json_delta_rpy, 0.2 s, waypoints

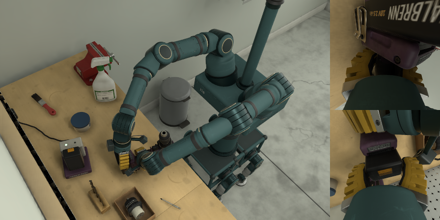R 739 -3 102, 20 7 -98, 30 95 13, 64. L 654 15 35, -12 -60 -79, -13 -78 61, 29. Camera 998 565 1234, -39 -46 -80, -79 61 3

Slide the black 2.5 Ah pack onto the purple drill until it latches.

{"right": {"position": {"x": 1.1, "y": -0.9, "z": 9.0}, "rotation": {"roll": 0.0, "pitch": 0.0, "yaw": -0.5}, "grip": 0.62}, "left": {"position": {"x": -1.0, "y": 0.7, "z": -7.1}, "rotation": {"roll": 0.1, "pitch": 0.1, "yaw": 0.3}, "grip": 0.00}}
